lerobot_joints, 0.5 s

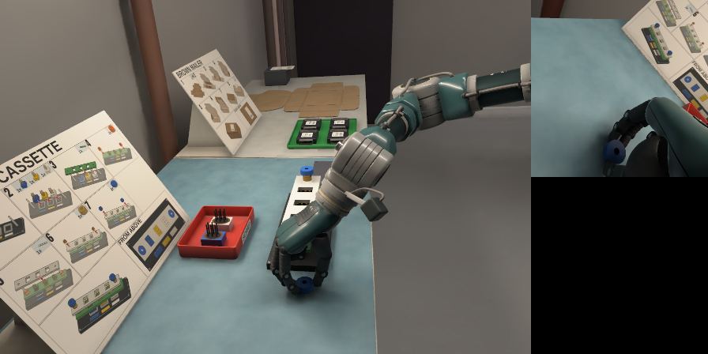R joints 73 28 -83 97 44 -69 58, 594 22 869, 0 0 -100, 96 27 0, 24, tips 15 25 125, 24 64 126, 7 64 126, -10 40 66, -21 39 59. Torso joints 656. Base. Camera 542 588 1325, 16 -90 -42, -99 -13 -9
{"j1.pos": 72.8, "j2.pos": 28.2, "j3.pos": -83.0, "j4.pos": 97.1, "j5.pos": 44.1, "j6.pos": -68.7, "j7.pos": 57.8, "grip.pos": 25, "thumb_x.pos": 14.8, "thumb_y.pos": 25.4, "thumb_z.pos": 124.6, "index_x.pos": 24.2, "index_y.pos": 63.7, "index_z.pos": 125.9, "middle_x.pos": 6.7, "middle_y.pos": 64.4, "middle_z.pos": 125.9, "ring_x.pos": -9.9, "ring_y.pos": 40.4, "ring_z.pos": 66.0, "little_x.pos": -21.0, "little_y.pos": 39.3, "little_z.pos": 59.4, "t1.pos": 655.8, "forward.pos": 0.0, "left.pos": 0.0, "turn_left.pos": 0.0}

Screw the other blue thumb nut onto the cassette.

{"j1.pos": 76.1, "j2.pos": 28.6, "j3.pos": -82.6, "j4.pos": 98.3, "j5.pos": 47.4, "j6.pos": -70.6, "j7.pos": 57.5, "grip.pos": 7, "thumb_x.pos": 16.1, "thumb_y.pos": 40.2, "thumb_z.pos": 121.1, "index_x.pos": 23.2, "index_y.pos": 58.4, "index_z.pos": 123.9, "middle_x.pos": 5.7, "middle_y.pos": 56.5, "middle_z.pos": 122.8, "ring_x.pos": -9.9, "ring_y.pos": 40.4, "ring_z.pos": 60.8, "little_x.pos": -20.3, "little_y.pos": 39.4, "little_z.pos": 54.8, "t1.pos": 655.4, "forward.pos": 0.1, "left.pos": 0.1, "turn_left.pos": 0.0}
